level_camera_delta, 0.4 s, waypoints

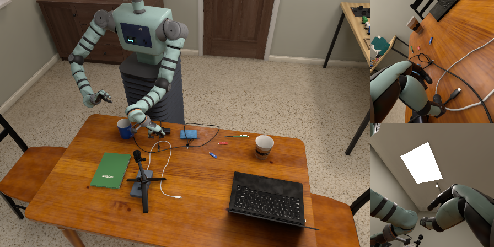R -451 939 1182, 82 9 -57, 3 -99 -11, 10, tips 13 23 105, 13 55 106, 5 37 62. L -194 1080 1011, 0 100 1, -100 0 0, 16, tips 14 -18 90, 14 -58 91, 5 -37 62. Base. Camera 1151, -3 69 72, 100 4 0

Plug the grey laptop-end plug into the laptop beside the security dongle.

R532494483489480496501t500501500i500500500m500500499 L501529497499496500497t500498500i500500500m500500500 B500500500
